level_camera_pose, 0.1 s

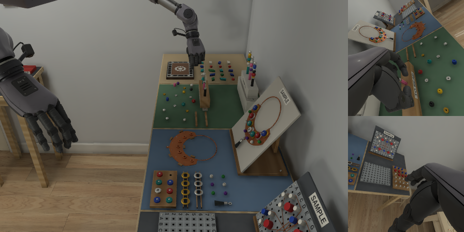R -275 403 551, 0 100 0, 87 0 -49, 96, tips 15 -12 123, 26 105 124, 5 106 125, -16 106 122, -40 102 103. L 80 639 1385, 0 100 -3, -20 3 98, 11, tips 15 -28 108, 22 -65 110, 5 -44 74, -11 -40 66, -27 -38 59. Base. Camera 777, -1 55 83, 100 1 0
R431601388500600500587500451096t500500500i500500500m500500500r500500500l500500500 L520660596500600497480503598011t500500500i500500500m500500500r500500500l500500500 B500500500

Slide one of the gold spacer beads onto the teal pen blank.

L510667595500600497491503600011
